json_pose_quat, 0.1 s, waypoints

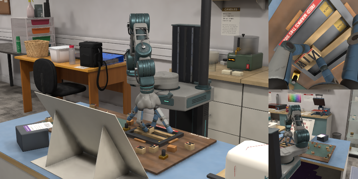R 461 222 50, -7 1 -100, 100 -1 -7, 29, tips 0 -25 158, 116 0 145, 0 23 157, -120 0 142. Base. Camera 1594 1189 585, -71 -66 -24, -68 73 -1
{"arm": {"position": [0.461, 0.222, 0.050], "rotation": [0.029, -0.711, -0.703, 0.022], "gripper": 0.029, "thumb": [0.000, -0.025, 0.158], "index": [0.116, 0.000, 0.145], "middle": [0.000, 0.023, 0.157], "ring": [-0.120, 0.000, 0.142]}, "base": [0.000, 0.000, 0.000]}

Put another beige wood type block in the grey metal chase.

{"arm": {"position": [0.460, 0.218, 0.046], "rotation": [0.010, -0.711, -0.703, 0.002], "gripper": 0.015, "thumb": [0.000, -0.022, 0.157], "middle": [0.000, 0.020, 0.156]}}
